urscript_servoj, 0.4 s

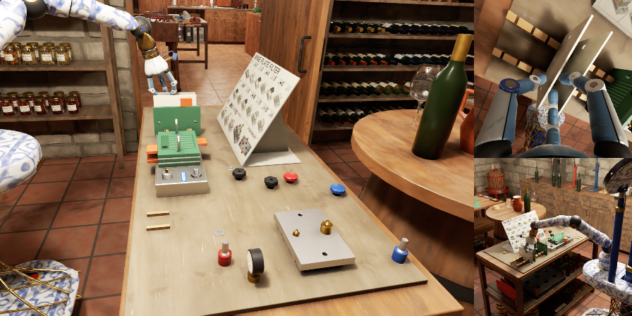R joints -49 47 -33 69 22 53 108, 624 304 116, 30 5 -95, 0 -100 -5, 26, tips 0 -21 147, 18 11 146, -18 10 146. Torso joints 482. Base. Camera 594 -962 479, 22 87 -45, 97 -23 4
servoj([-0.8579, 0.8168, -0.5820, 1.2085, 0.3918, 0.9317, 1.8832])
rq_move(209)
set_thumb([0.000, -0.021, 0.147])
set_index([0.018, 0.011, 0.146])
set_middle([-0.018, 0.010, 0.146])
set_torso([0.482])
set_base([0.000, 0.000, 0.0000])

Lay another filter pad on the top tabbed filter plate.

rq_move(235)
set_thumb([0.000, -0.012, 0.147])
set_index([0.011, 0.007, 0.146])
set_middle([-0.011, 0.007, 0.146])
